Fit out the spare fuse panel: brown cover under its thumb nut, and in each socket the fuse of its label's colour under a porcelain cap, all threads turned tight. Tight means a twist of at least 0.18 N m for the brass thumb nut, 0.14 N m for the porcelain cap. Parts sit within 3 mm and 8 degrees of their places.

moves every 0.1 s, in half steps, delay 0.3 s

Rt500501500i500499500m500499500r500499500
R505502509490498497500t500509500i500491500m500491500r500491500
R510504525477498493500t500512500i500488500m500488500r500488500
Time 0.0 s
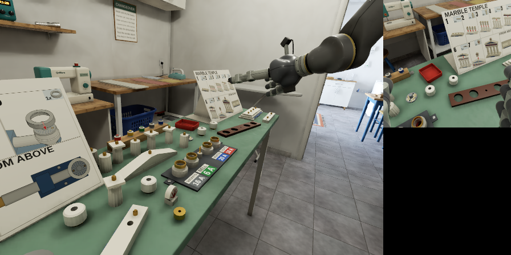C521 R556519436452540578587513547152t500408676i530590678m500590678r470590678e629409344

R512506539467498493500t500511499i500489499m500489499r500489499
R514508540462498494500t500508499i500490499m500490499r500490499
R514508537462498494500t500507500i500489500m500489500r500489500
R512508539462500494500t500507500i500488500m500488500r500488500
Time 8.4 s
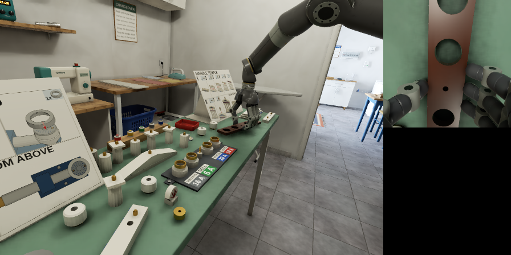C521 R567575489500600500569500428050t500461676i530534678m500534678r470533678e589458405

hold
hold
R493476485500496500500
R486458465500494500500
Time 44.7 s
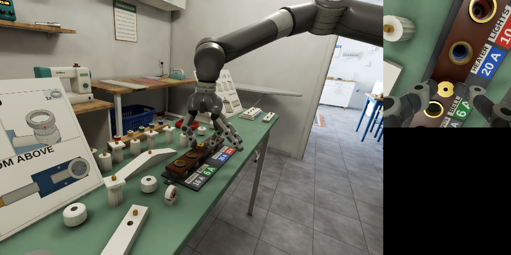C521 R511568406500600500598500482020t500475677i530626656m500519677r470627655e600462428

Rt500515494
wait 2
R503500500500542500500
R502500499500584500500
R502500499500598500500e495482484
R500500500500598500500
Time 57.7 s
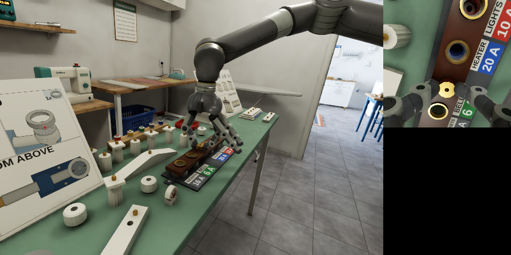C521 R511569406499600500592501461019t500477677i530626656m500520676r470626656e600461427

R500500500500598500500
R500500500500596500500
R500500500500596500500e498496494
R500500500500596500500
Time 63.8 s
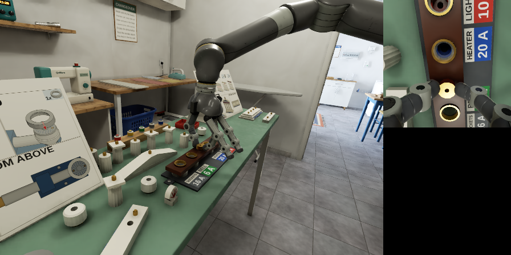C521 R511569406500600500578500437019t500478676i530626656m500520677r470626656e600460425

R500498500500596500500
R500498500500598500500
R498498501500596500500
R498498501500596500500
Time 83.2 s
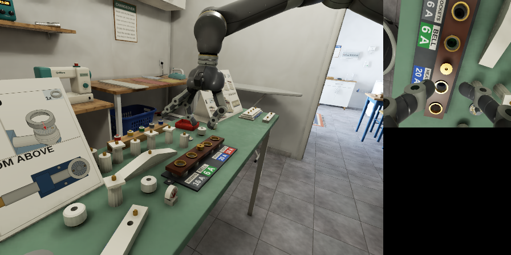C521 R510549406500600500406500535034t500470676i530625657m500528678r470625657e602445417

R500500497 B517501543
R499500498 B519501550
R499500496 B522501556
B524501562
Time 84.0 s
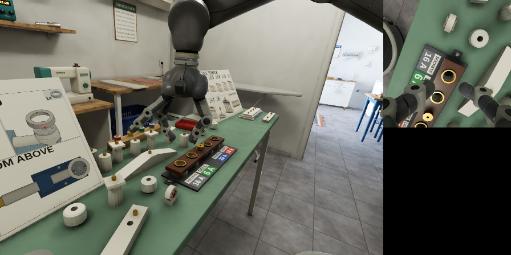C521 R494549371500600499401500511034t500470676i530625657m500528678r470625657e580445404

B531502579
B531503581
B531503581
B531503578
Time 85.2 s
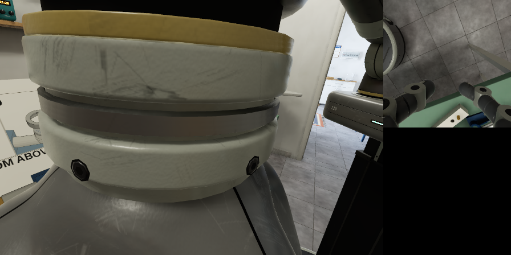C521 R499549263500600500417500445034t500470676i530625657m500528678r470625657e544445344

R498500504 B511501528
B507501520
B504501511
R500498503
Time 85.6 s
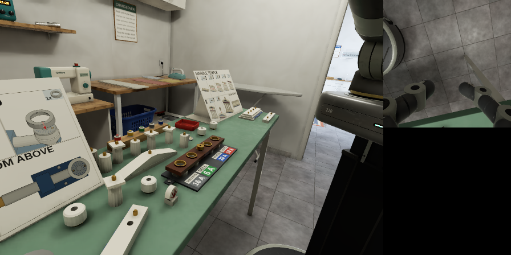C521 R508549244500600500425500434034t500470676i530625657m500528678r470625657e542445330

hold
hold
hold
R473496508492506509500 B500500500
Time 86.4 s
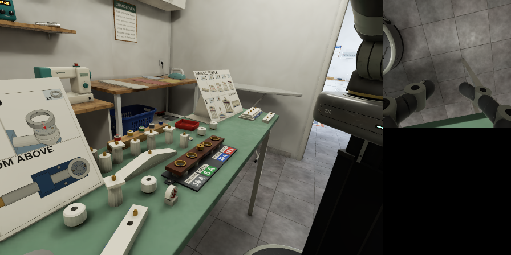C521 R509549240497600498426496432034t500470676i530625657m500528678r470625657e541443328

R448496589480516523500e516442576
R454496591477516523500
R459498590479514522500
R469498575484512515500
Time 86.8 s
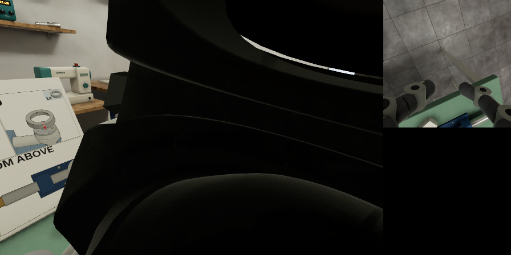C521 R494548252479596483422473444034t500470676i530625657m500528678r470625657e542432343

R481500553487510510500
R484500545490510510500
R484500545492510509500e533476490
R480498559491514505500e515484513
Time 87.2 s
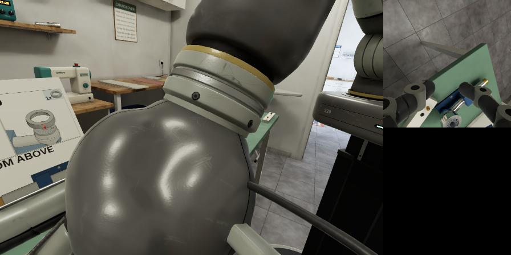C521 R485547271462588473422453458034t500470676i530625657m500528678r470625657e549420354

R473500579490520503500e501490540
R467500591490526500500e497492551
R470500595490530497500e498494547
R471500593494530495500e502492544
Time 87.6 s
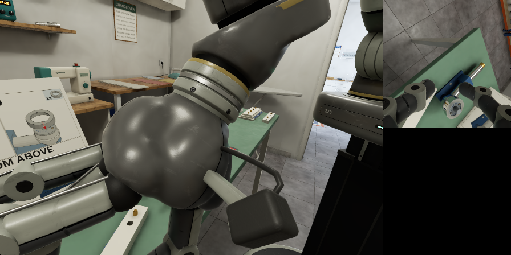C521 R481546282454584470422446468034t500470676i530625657m500528678r470625657e555415354

R473500595495530496500e502494542
R472498598495530496500
R474500596495530496500
R474500596493530498500
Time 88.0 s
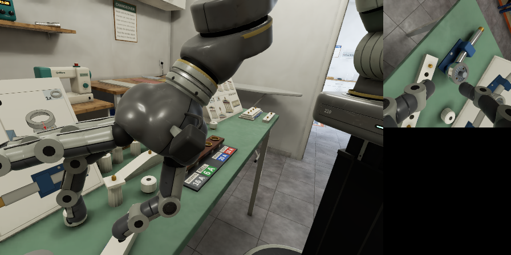C521 R475547300450582473418445486034t500470676i530625657m500528678r470625657e554414365

R475500598493530498500
R476500600493530498500
R479500597493530498500
R482502598493530498500e506498531
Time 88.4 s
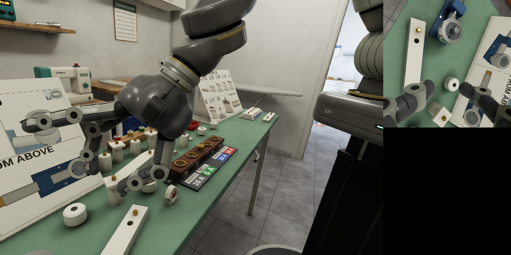C521 R469546324446582482416447511034t500470676i530625657m500528678r470625657e555412374

R481502599493530498500e507500528
R481502599494530499500e505502532
R482502600493530501500e505502532
R483500599493530501500e505502532
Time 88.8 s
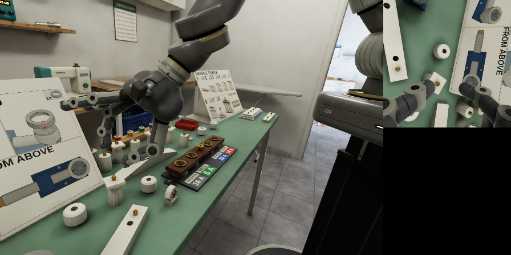C521 R465546344445583489419450531034t500470676i530625657m500528678r470625657e557412383

R485500598493530501500e503504533
R486502599493530501500
R486502599493528501500
R489502600494528502500
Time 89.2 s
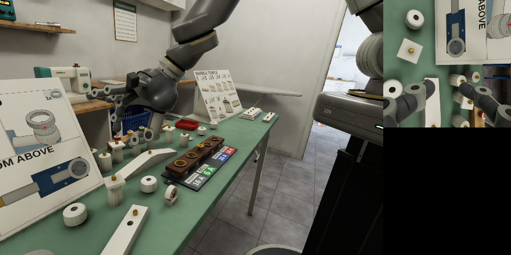C521 R460547369443582498430453553034t500470676i530625657m500528678r470625657e558412390

R491502599494530502500
R493502599492530503500
R496504599492530503500e504510528
R497504601492530503500e503510523
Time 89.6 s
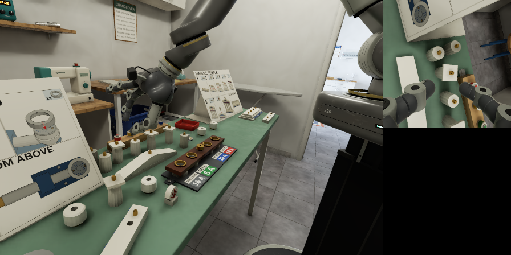C521 R458547391443582506444456570034t500470676i530625657m500528678r470625657e559414398

R501504598492530503500e502510529
R505506600492530503500e504512535
R510508601492530503500e507512538
R519508596492528503500
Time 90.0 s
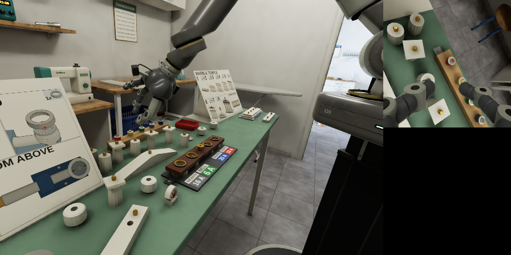C521 R457548413444582514463460584034t500470676i530625657m500528678r470625657e560416404

R530510591492528503500
R539514573490528503500
R542514551484526502500e530506542
R535510529472542507500e529506538
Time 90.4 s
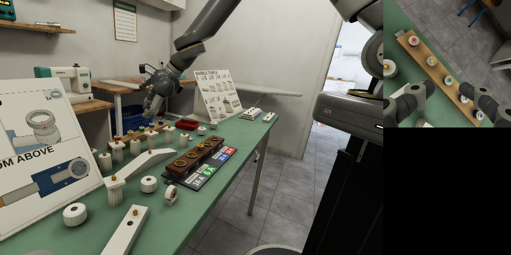C521 R460550435446582521484465592034t500470676i530625657m500528678r470625657e561419412

R517504509457568516500e524510537
R503500500463560514500e515510529
R497500500482528506500
hold
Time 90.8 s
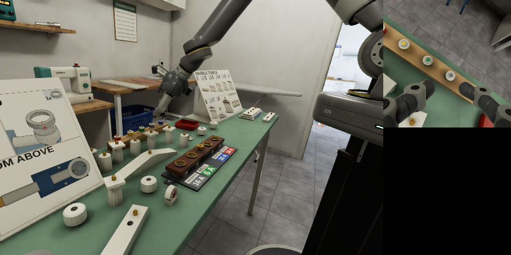C521 R468553447449583523509478597034t500470676i530625657m500528678r470625657e567420421

R502500499
hold
hold
R491512507502498499500
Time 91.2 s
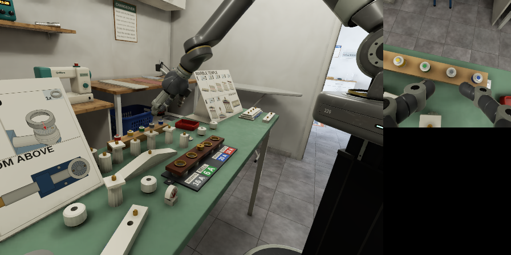C521 R469553447450584523537497593034t500470676i530625657m500528678r470625657e569422425

R475532520499496496500e478536524
R465546527497496492500e473554537
R462548529497496492500e472560539
R472542522498496494500e477552533
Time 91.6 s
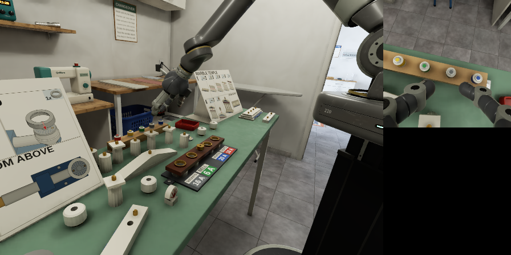C521 R468554448450584523536496593034t500470676i530625657m500528678r470625657e568423426

R486538511499496496500e482538522
R495532504e486524511
R498526501e488514501
R500516500
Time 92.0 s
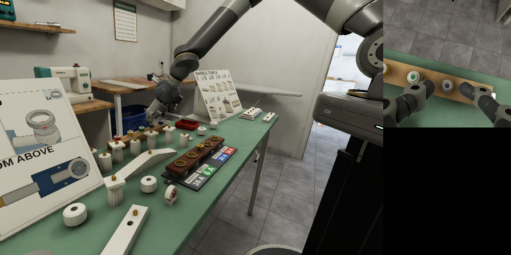C521 R461564454454587519533497594034t500470676i530625657m500528678r470625657e563435434

hold
hold
Rt500501500m500498500
Rt500505500m500494500
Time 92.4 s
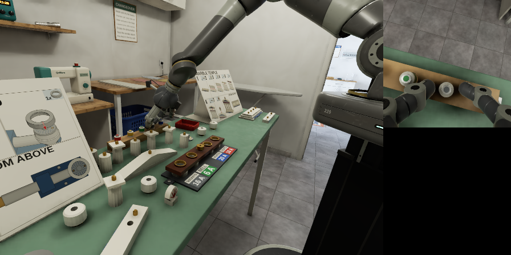C521 R460570454455587519532496595034t500470676i530625657m500528678r470625657e560439435

hold
Rt500505500m500494500
Rt500505500m500494500
Rt500505500m500494500
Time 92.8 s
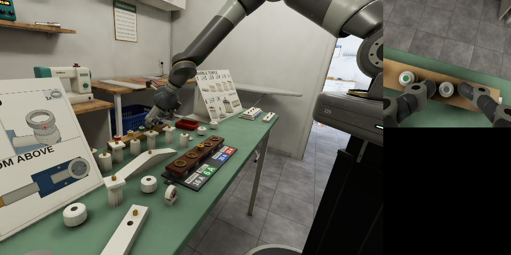C521 R460570454455587519532496595029t500472676i530625657m500524678r470625657e560439435

Rt500505500m500494500
Rt500503499i500499501m500495498r500499501
Rt500507497i500494505m500487494r500494505
Rt500512495i500493506m500480491r500493506
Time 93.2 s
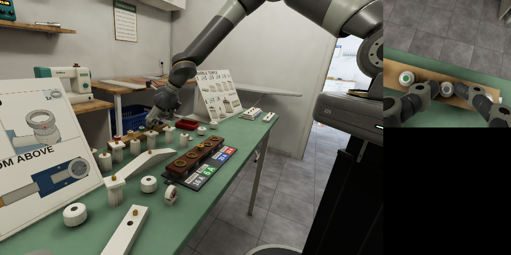C521 R460570454455587519532496595019t500477676i530625657m500519679r470625657e560439435

Rt500513495i500492506m500480491r500493506
R500490500t500514495i500492506m500480492r500492506
R500474500t500513495i500492506r500492506
R502458499i500492505r500492506
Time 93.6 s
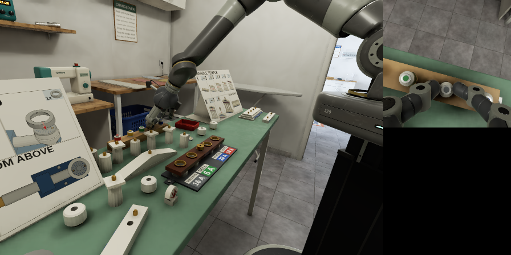C521 R460570454455587519532496595016t500478676i530619661m500517678r470620661e560439435

R502444499499498498500i500492505r500492505
R511436484494498499500i500492505r500492505
R525436460492498499500i500492505r500492505
R540446438490498500500i500492505r500492505e551456493
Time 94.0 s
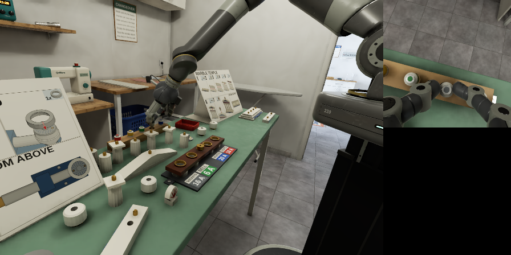C521 R461563454455587519532496595016t500478675i530610668m500518678r470611668e563436435

R549462423488496501500i500492504
R554478417487496500500
R555486414486496498500
R553490415489492499500i500497501e533470484
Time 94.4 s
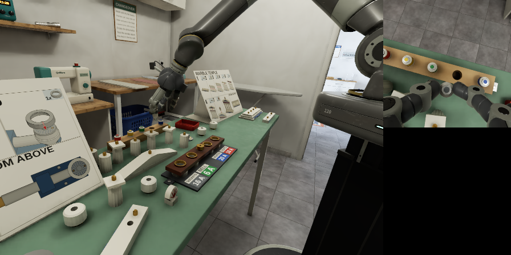C521 R467551444454588513531502595016t500478675i530601674m500518678r470601674e573427434

R553494418493486498500e531474484
R553498421499478498500e525476483
R548500422503470500500e523480484
R548502425504466499500e519482485
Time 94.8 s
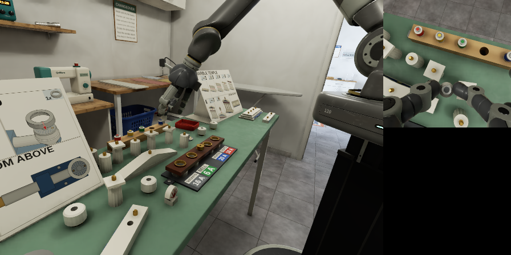C521 R479547425454589504526509596016t500478675i530595676m500518678r470599675e580418428

R549506426506464501500e515482481
R549508426506464501500e508480471
R547510428506466501500e500476457
R537510441504472502500e494480459
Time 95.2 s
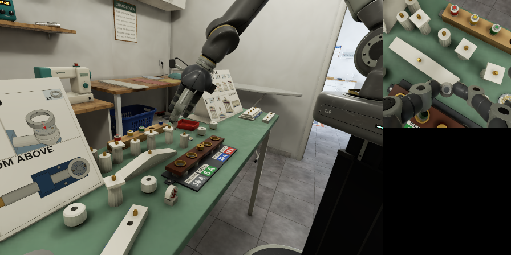C521 R489547408454589496504506600016t500478675i530594676m500518678r470599675e585412423

R525512460504480502500e494492479
R518512474501486502500e499506511
R517512476500488500500e506516533
R516510478501488502500e508518539
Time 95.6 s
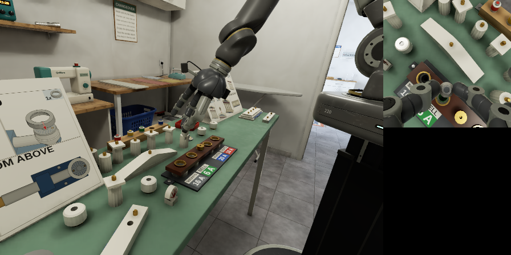C521 R498548394454588490481502598016t500478675i530594676m500518678r470599675e585407413

R516508478501488502500e508518537
R516512478502484503500e504524545
R517524476505476504500e500540561
R511524479505478504500
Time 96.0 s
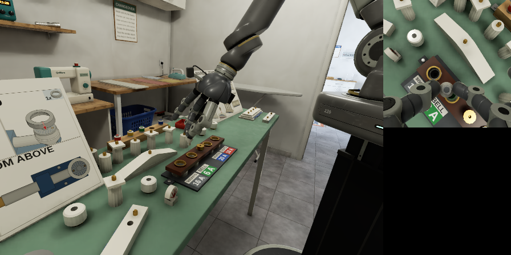C521 R501551389454588487472500596016t500478675i530594676m500518678r470599675e586409418

R504514489502488503500
R504504495e505514519
Re503506508
hold
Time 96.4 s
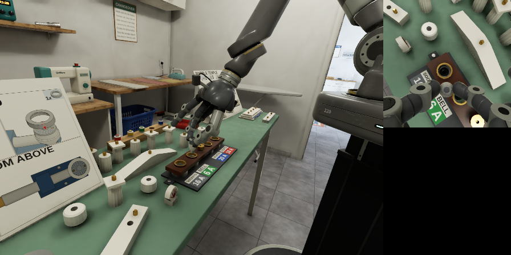C521 R504555385455587483458496591016t500478675i530594676m500518678r470599675e587416429

hold
hold
hold
R466516486
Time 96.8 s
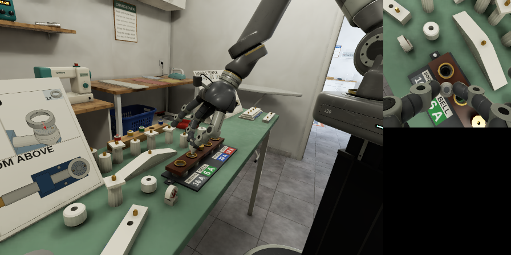C521 R504555384454587483458496591016t500478675i530594676m500518678r470599675e587418432

R439534474
R451540480
R485534494
R503526500
R503526500
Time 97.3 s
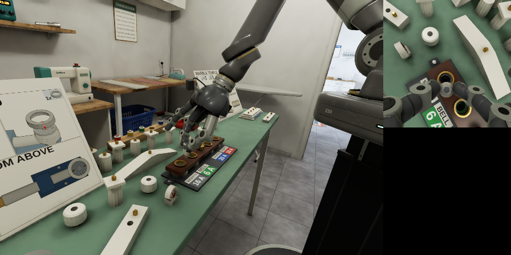C521 R500557382454587482458496591016t500478675i530594676m500518678r470599675e579424435

R497524500e496542531
R500516500e499538528
R500508500e498522517
R499506498e496510505
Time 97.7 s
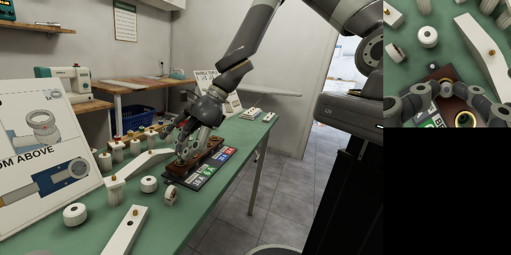C521 R496566381454587482458496590016t500478675i530594676m500518678r470599675e575433441

R500504497
R503502498
R504500502
hold
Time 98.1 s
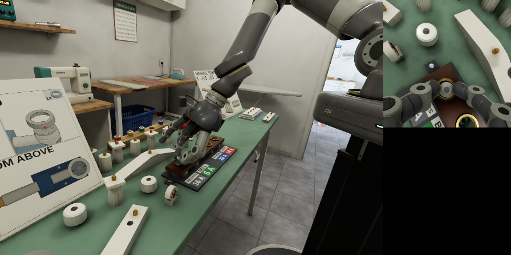C521 R496569381454587483458496590016t500478675i530594676m500518678r470599675e574438445

R500502503
R498502501
hold
R499504498t500511496m500483493r500500499
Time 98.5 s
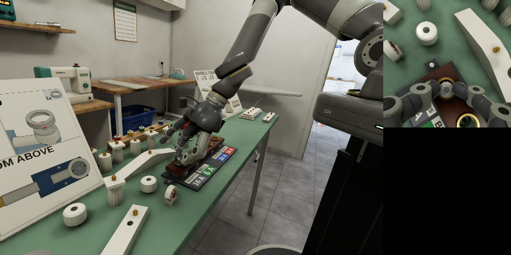C521 R496569381454587483458496591016t500478675i530594676m500518678r470599675e574439445

Rt500512495m500481492
Rt500513495m500480492
Rr500497501
Rr500496502
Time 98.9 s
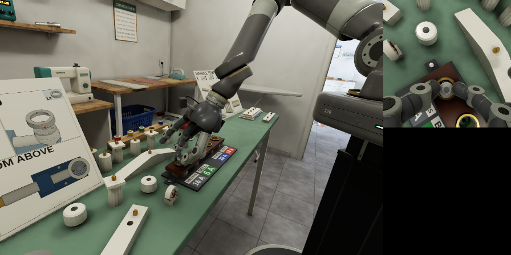C521 R496569381454587483458496591016t500478675i530594676m500517678r470599675e574439445

hold
R499500498
R499496498
Rt500511496m500483493
R499500498t500509497m500486495
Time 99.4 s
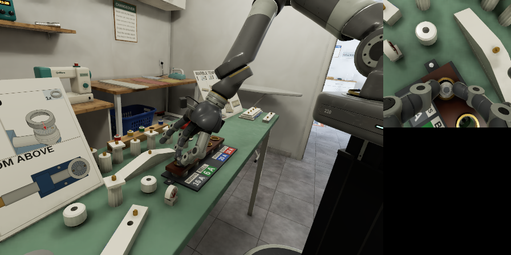C521 R496569381454587483458496591016t500478675i530594676m500517678r470595676e574439445

hold
R503500498
R506500501
R504500505
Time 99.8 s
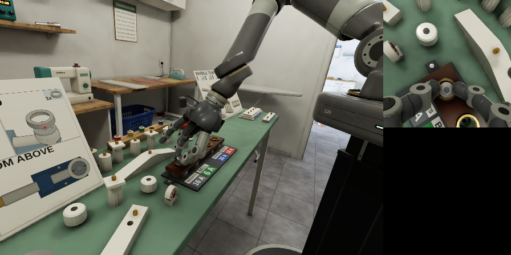C521 R496569381454587483458496590016t500478675i530594676m500518678r470594676e574439445

R500500503
R496500501
R496500498
R498500497
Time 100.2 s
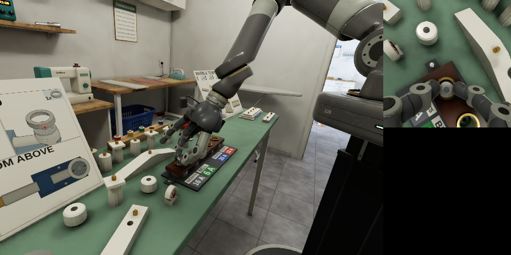C521 R496569381454587483458496591016t500478675i530594676m500518678r470594677e575439445

R502500496
R503502498
R506502501
R505502504t500510496m500483493
